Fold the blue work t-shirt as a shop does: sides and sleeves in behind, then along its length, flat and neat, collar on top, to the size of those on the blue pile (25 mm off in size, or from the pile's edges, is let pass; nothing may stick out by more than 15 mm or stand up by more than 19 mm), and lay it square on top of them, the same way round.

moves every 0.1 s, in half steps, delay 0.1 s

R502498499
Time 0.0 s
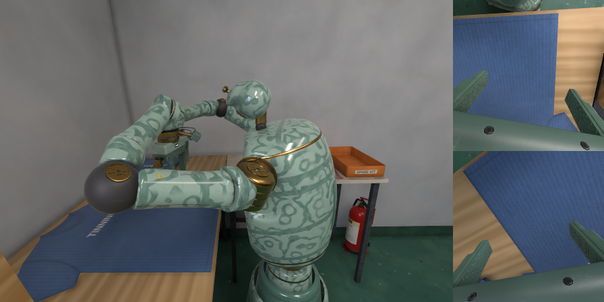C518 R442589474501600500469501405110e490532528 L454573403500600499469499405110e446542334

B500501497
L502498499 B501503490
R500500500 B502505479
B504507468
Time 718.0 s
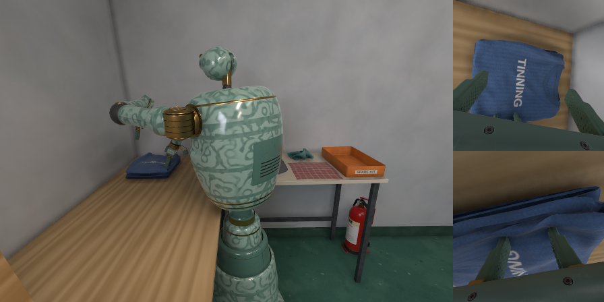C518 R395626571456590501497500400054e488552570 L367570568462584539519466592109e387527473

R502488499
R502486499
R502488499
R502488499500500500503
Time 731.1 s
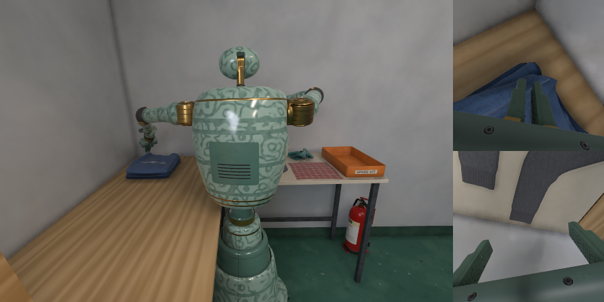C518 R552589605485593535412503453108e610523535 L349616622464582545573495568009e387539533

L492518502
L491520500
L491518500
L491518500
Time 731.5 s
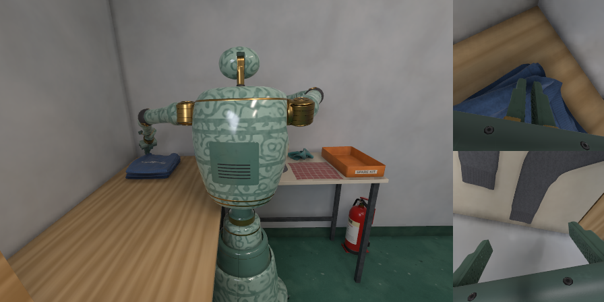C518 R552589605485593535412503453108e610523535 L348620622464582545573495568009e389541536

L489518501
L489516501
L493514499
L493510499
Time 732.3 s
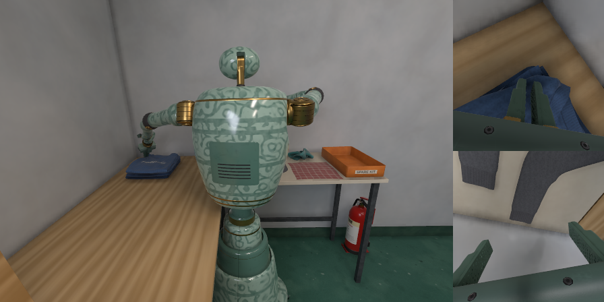C518 R552589605485593535412503453108e610523535 L345625622464582545573495568009e392547539

hold
hold
L497502499
L496506500
hold
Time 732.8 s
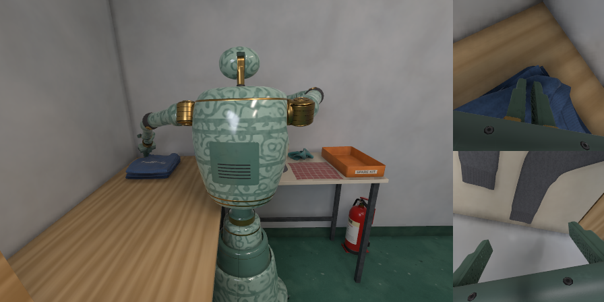C518 R552589605485593535412503453108e610523535 L345626622464582545573495568009e392547539

hold
hold
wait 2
L497492499
L497480499
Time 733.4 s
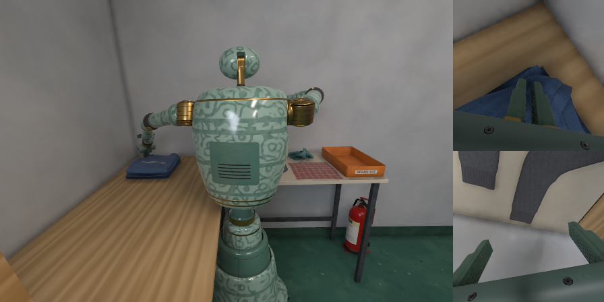C518 R552589605485593535412503453108e610523535 L345626622464582545573495568009e393548539

L499472498
L500470496
L502470495
L499472494500498500503e488474490
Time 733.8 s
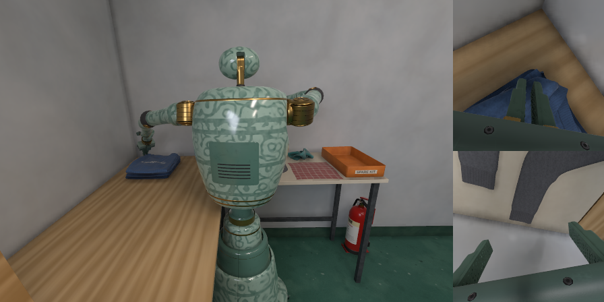C518 R552589605485593535412503453108e610523535 L344620622464582545573495568009e390544537

L500478491499496498500
L499482485498490496506
L501480475495484494500
L498474465493478490509
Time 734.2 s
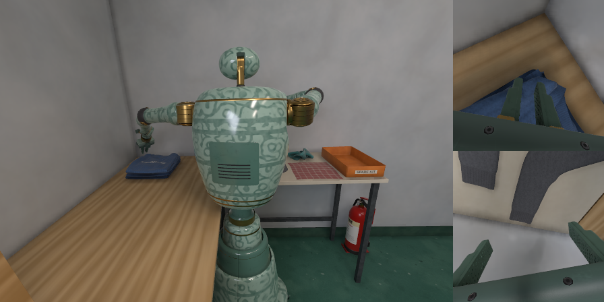C518 R552589605485593535412503453108e610523535 L344616620463583542570495571018e388539535

L498472456492472488500
L497476448491468487509
L496486446492466488500
L495494445490464489509
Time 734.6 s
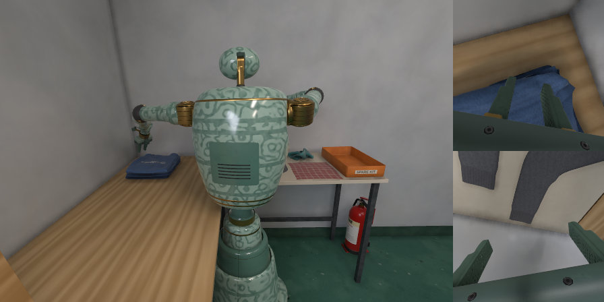C518 R552589605485593535412503453108e610523535 L343610611463588530553494584036e384535530

L494502443491464491500
L494506443492464493507
L494510447493468495500
L496512455493472495503
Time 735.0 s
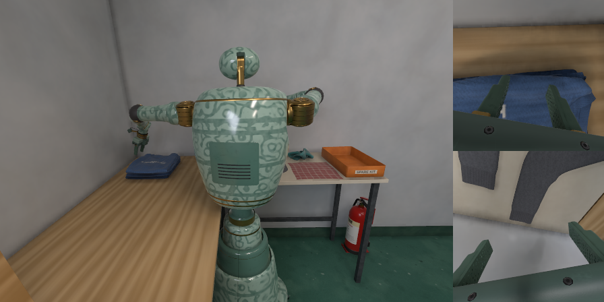C518 R552589605485593535412503453108e610523535 L341611599462591515530497595052e382534526

L497514463494478496500
L497510477495486498500
L498504487497494499500
L500500496
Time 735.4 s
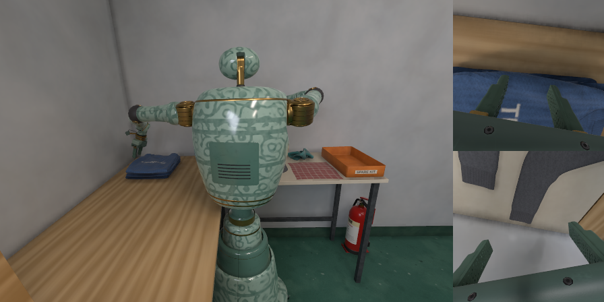C518 R552589605485593535412503453108e610523535 L341613593463593506516500599055e382535524

hold
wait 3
L502500499
hold
hold
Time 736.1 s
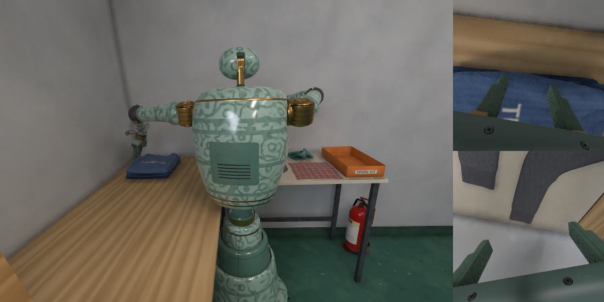C518 R552589605485593535412503453108e610523535 L341614592463593506516500599055e382535524

L500500500
hold
hold
L499504498
L499510498
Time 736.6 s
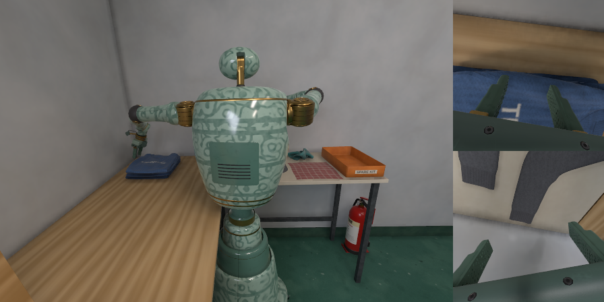C518 R552589605485593535412503453108e610523535 L341614593463593506516500599055e382535524

L498518496
L496524497
L498528496
L499528498
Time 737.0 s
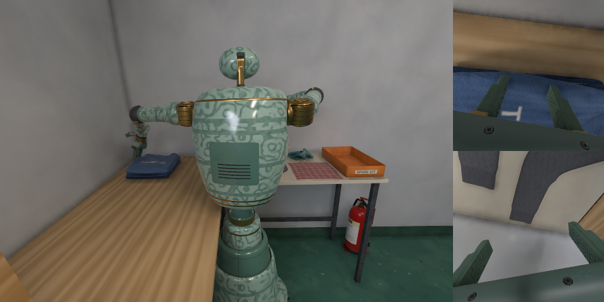C518 R552589605485593535412503453108e610523535 L340618592463593506516500599055e382536526

L499528498
L499526498
L501522497
L499514498
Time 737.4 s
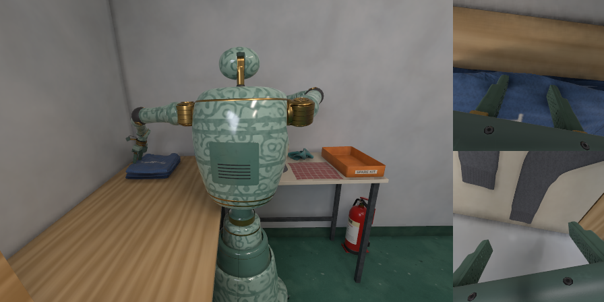C518 R552589605485593535412503453108e610523535 L340624592463593506516500599055e384538528

hold
L500502500
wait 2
L499504498
L499508498
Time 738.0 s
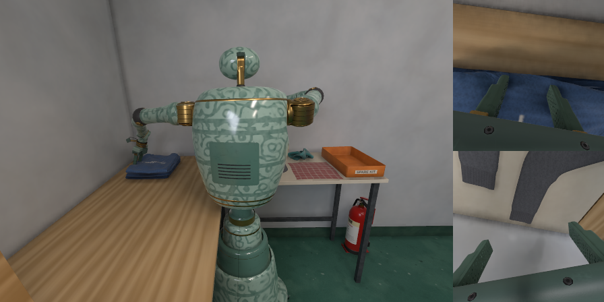C518 R552589605485593535412503453108e610523535 L340626592463593506516500599055e384539529

hold
hold
hold
hold
L499492498
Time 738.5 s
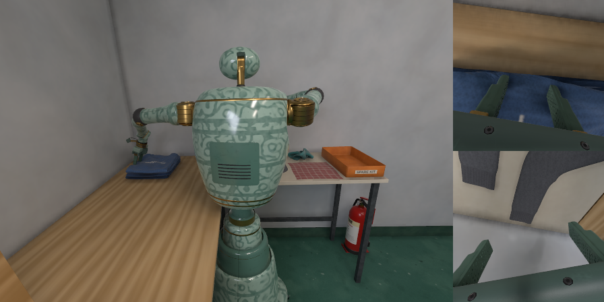C518 R552589605485593535412503453108e610523535 L340626592463593506516500599055e384539529

L499478498
L502470499
L502466499
L504466498
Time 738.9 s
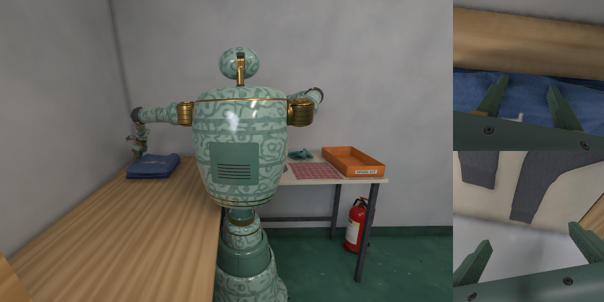C518 R552589605485593535412503453108e610523535 L340622592463593506516500599055e383538527

L504466498500500500506
L510468502
L515466504502498499514
L524450508504498498500
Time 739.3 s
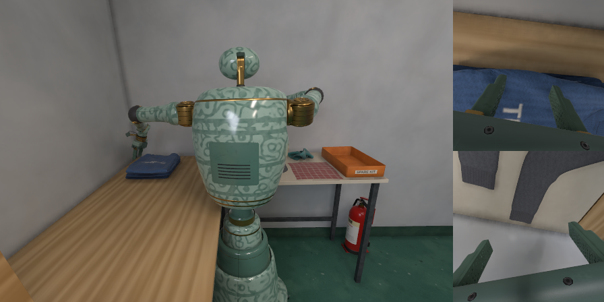C518 R552589605485593535412503453108e610523535 L342615592463593506516500599074e381535524

L533434513504498498514
L538426513504498498500
L539426512504498500513
L538428513505498497500
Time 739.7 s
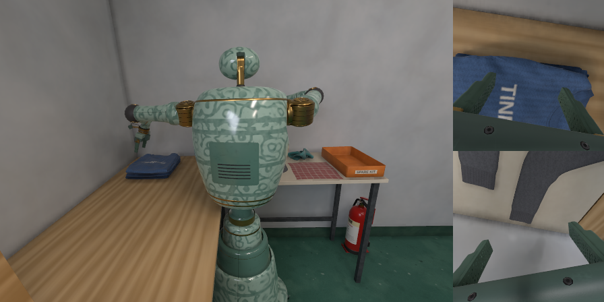C518 R552589605485593535412503453108e610523535 L348601594464593508515497599101e380533520

L536430514505496497506
L529444510
L521462507
L511480504
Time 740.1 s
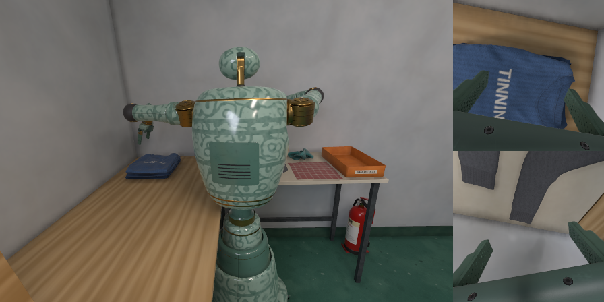C518 R552589605485593535412503453108e610523535 L355588597464593511513494599108e379532517

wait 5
L499498498
hold
L499498498
hold
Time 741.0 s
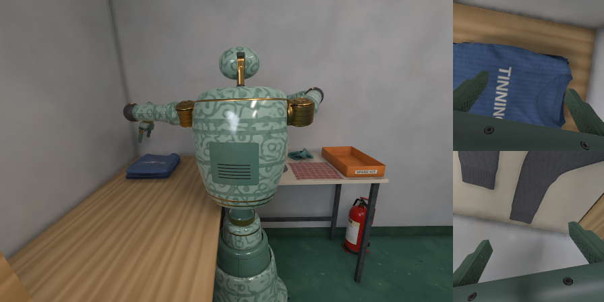C518 R552589605485593535412503453108e610523535 L356586597464593510513494599108e379531518

hold
L512486474509502500500
L524474450515502499500
L531466436520502499500
L533466437518502500500e489542410
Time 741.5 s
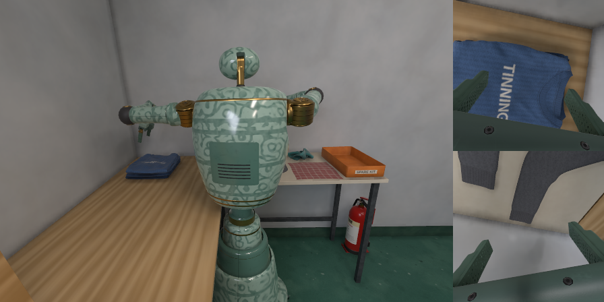C518 R552589605485593535412503453108e610523535 L359583591465592517514487598108e376534510

L532470439518502500500e494544416
L530472443515502499500
L518482460509502500500
L507492483
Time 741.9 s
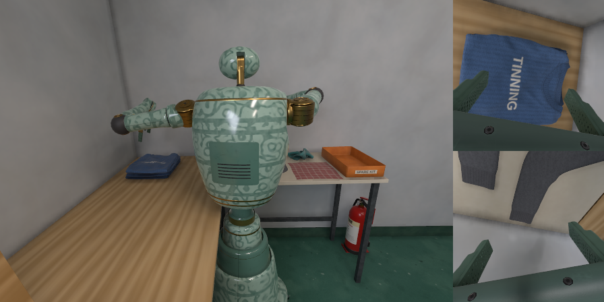C518 R552589605485593535412503453108e610523535 L365576579465589529516475595108e375542492

hold
hold
hold
L489508492499498498495
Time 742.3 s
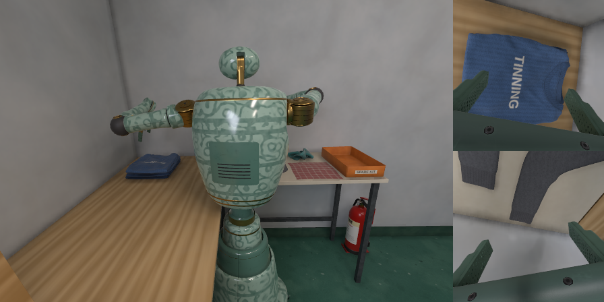C518 R552589605485593535412503453108e610523535 L365576578465589530516475595108e375543490

L473522486495496498484e498490487
L455542477489494496500
L442556473487492495486
L438572468487490495500
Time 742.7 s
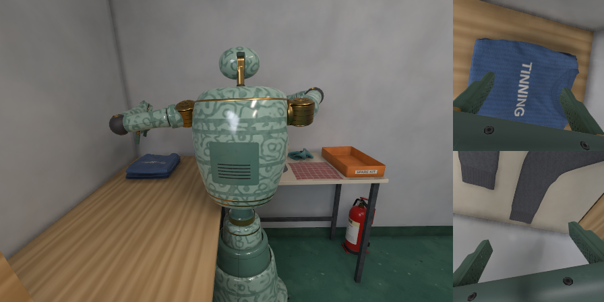C518 R552589605485593535412503453108e610523535 L358583575466591524512479597079e375541489

L438582468484490495487
L443588470483490493500e501506515
L449588474484488495492
L458588478486490498500
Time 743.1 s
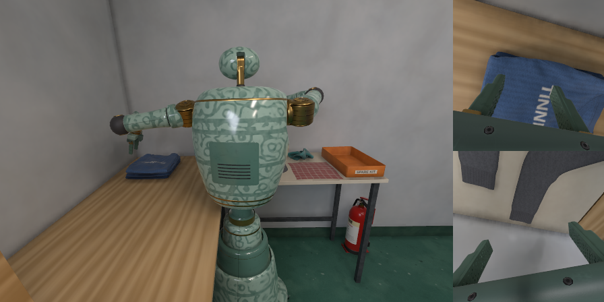C518 R552589605485593535412503453108e610523535 L346600569469594511504490599057e375542490

L467580483488492499497e499480538
L476562487493494499500e500478536
L487542491496496500500e500480527
L494522496e502492513
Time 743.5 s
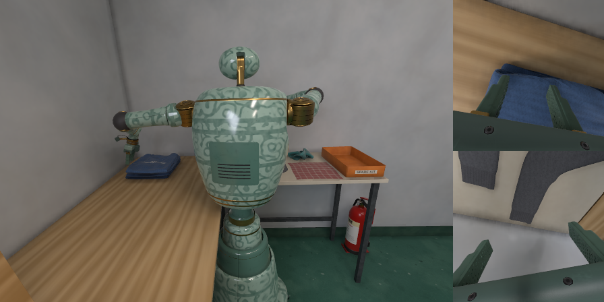C518 R552589605485593535412503453108e610523535 L339615566469595502498498600054e375539497

hold
hold
hold
hold
hold
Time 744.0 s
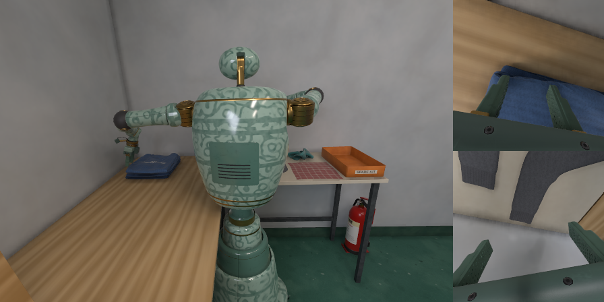C518 R552589605485593535412503453108e610523535 L339617566469595501498498600054e375538499

L503500501
hold
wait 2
L500510500
L500520500
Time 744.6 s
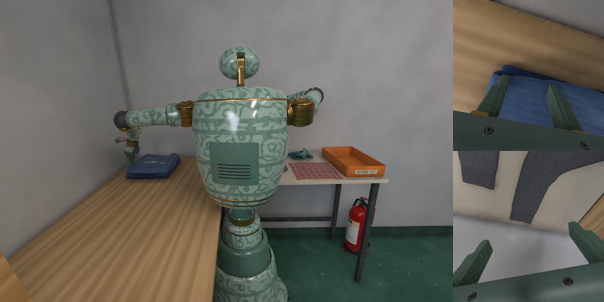C518 R552589605485593535412503453108e610523535 L339618566469595501498498600054e375538500

L500526500
L499526498
L499526498e501492520
L499524498e502490521
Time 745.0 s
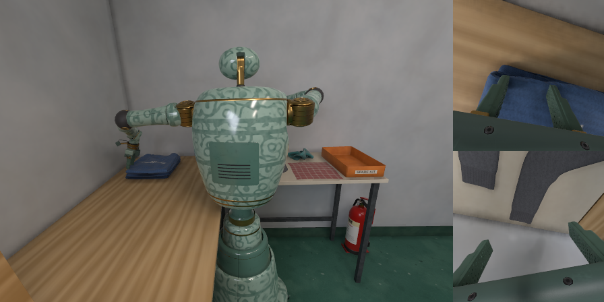C518 R552589605485593535412503453108e610523535 L339623566469595501498498600054e375538502

L500516500
hold
hold
L499490498
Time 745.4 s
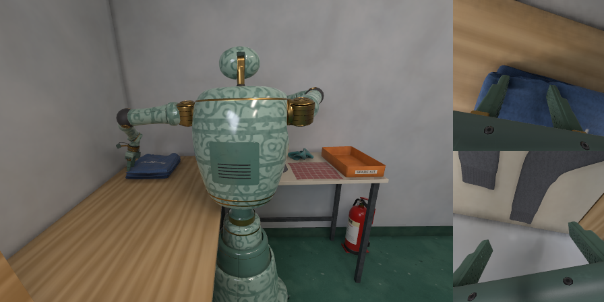C518 R552589605485593535412503453108e610523535 L339626566469595501498498600054e376537505

L499476498
L500468500
L502466499
L503466501
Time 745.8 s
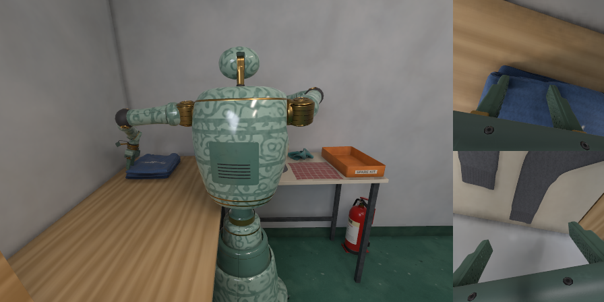C518 R552589605485593535412503453108e610523535 L339622566469595501498498600054e375536503

L503466501501500502506
L509468505
L515466508501500502515
L524450513502502504500
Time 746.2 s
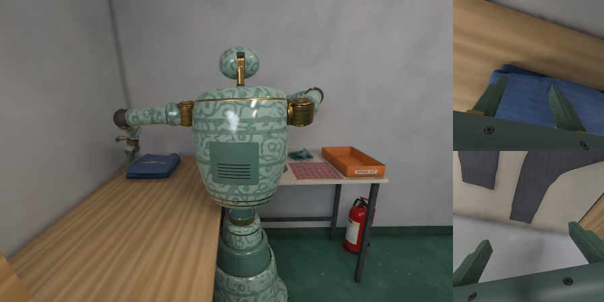C518 R552589605485593535412503453108e610523535 L340615566469595502498498600060e375536499

L533434517504504504514
L539426521504504504500
L539424521504502504514
L540424523504502504500
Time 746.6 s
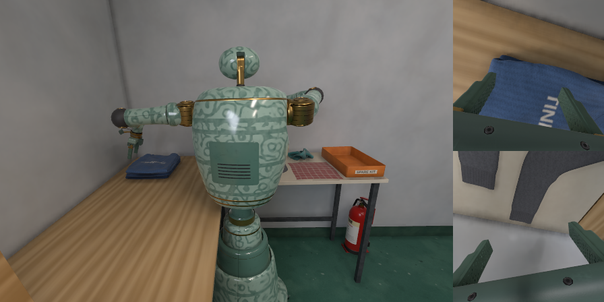C518 R552589605485593535412503453108e610523535 L346603570466594505500495600089e374535496

L539428521504502504506
L530442516504502504500
L521460510504502503500
L510482506
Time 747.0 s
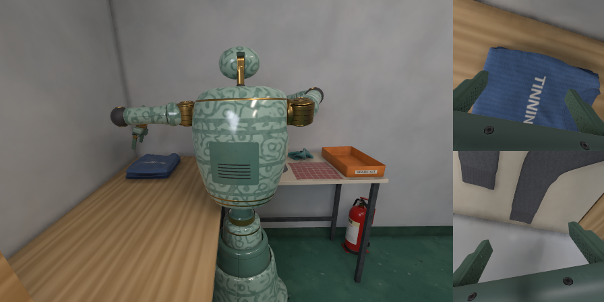C518 R552589605485593535412503453108e610523535 L354589574463593509502492600108e374533495

L504494503
hold
hold
L508486512501502502500
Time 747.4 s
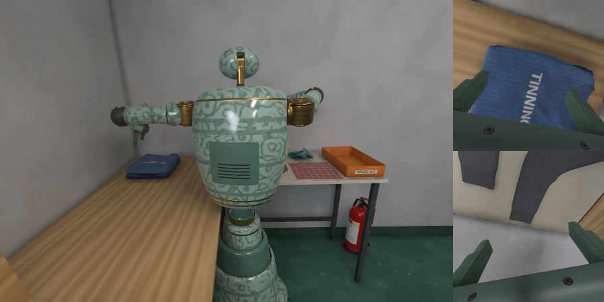C518 R552589605485593535412503453108e610523535 L355586575463592509503491600108e374533496

L518470527
L531454545501504502500
L536444556502506504500
L539438561502506504500
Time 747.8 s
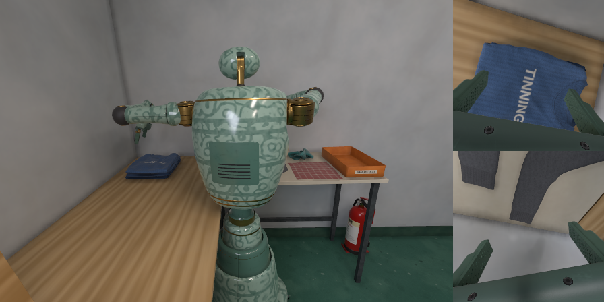C518 R552589605485593535412503453108e610523535 L359581580462592510505491599108e375532500

L538438559502504504500
L533448548502504504500
L525462537
L513480518503502501500
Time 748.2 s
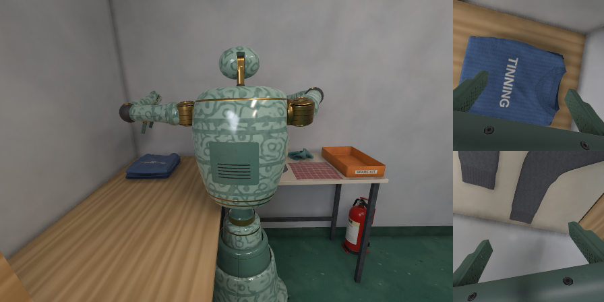C518 R552589605485593535412503453108e610523535 L367569592460591513508490599108e377531513

L505492506
L499498498
hold
hold
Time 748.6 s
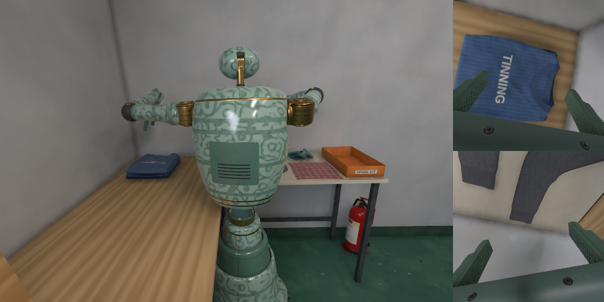C518 R552589605485593535412503453108e610523535 L368566594460591514509489599108e378531515

hold
hold
L499498498
hold
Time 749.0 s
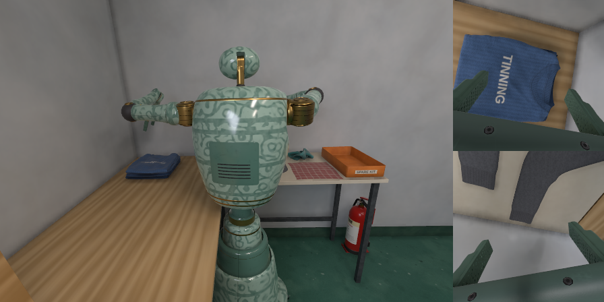C518 R552589605485593535412503453108e610523535 L368566594460591514509489599108e378531515

hold
hold
hold
hold
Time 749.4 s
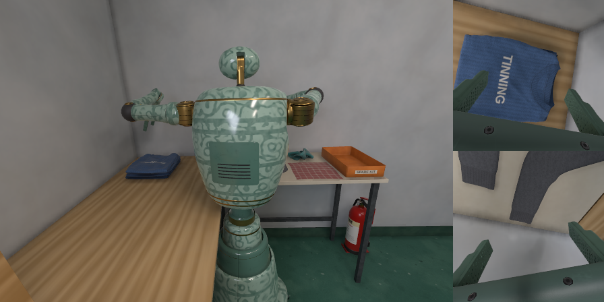C518 R552589605485593535412503453108e610523535 L368566594460591514509489599108e378531515

done
